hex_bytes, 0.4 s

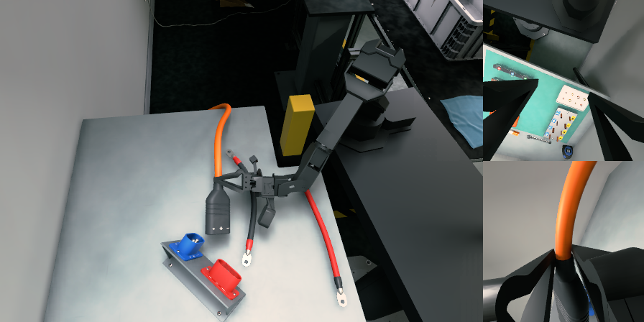R -41 686 392, -100 -1 0, -1 82 57, 21. L 430 535 -261, 0 100 -1, 28 -1 -96, 66. Camera 835, 2 84 55, 100 -2 0

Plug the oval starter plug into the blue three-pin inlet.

7F381A7FA7DF7FC805C21800800800800800800000
